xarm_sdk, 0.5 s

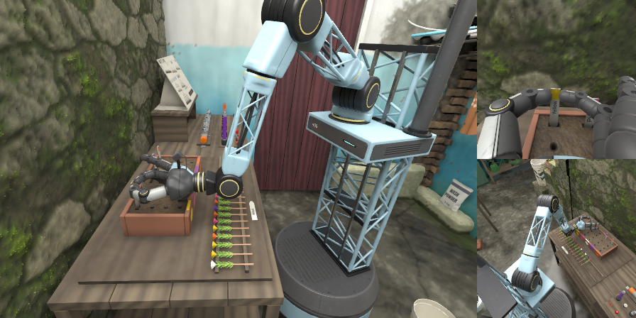R 892 100 165, 96 -27 -4, -27 -96 -1, 10, tips 0 -20 158, 30 115 165, 0 14 160, -30 116 164. Camera 812 753 553, -31 -84 -44, -94 33 4
arm.set_servo_cartesian([892.0, 99.9, 164.7, -169.0, -87.5, -26.8])
arm.set_gripper_position(58)
arm.move_thumb(0.0, -19.7, 157.8)
arm.move_index(30.3, 115.0, 165.0)
arm.move_middle(0.0, 14.1, 160.3)
arm.move_ring(-30.3, 115.7, 164.3)

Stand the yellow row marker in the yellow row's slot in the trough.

arm.set_servo_cartesian([891.7, 99.8, 140.2, -170.8, -87.5, -25.1])
arm.set_gripper_position(50)
arm.move_index(30.3, 114.9, 165.1)
arm.move_ring(-30.3, 115.2, 164.8)
